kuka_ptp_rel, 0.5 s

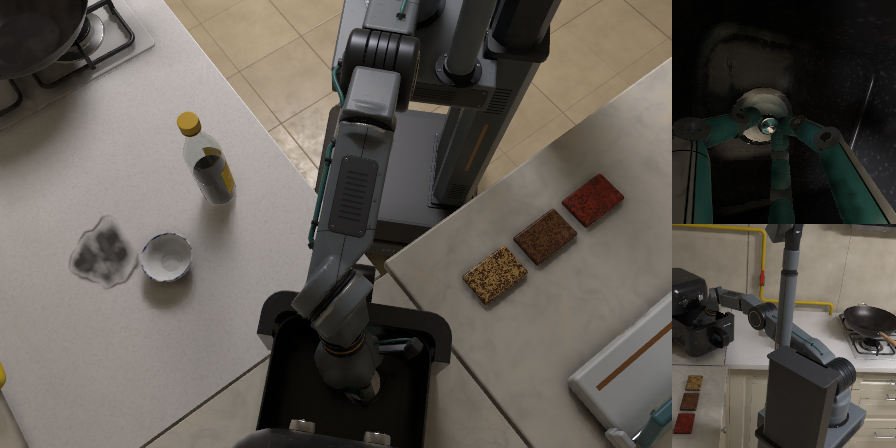R joints -87 71 30 -6 72 -7, 47 777 61, -19 32 -93, 37 90 23, 14, tips 0 -34 145, 5 -3 146, -5 -3 146. Torso joints 573. Camera 59 868 954, 6 -37 -93, -99 -15 -1

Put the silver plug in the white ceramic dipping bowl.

PTP_REL {A1 0.02, A2 -0.23, A3 0.13, A4 -0.03, A5 0.09, A6 -0.04}
GRIP(28.3)
SET_thumb({thumb_x 0.0, thumb_y 1.2, thumb_z 0.2})
SET_index({index_x -1.0, index_y -0.5, index_z -0.1})
SET_middle({middle_x 1.6, middle_y -1.6, middle_z -0.5})
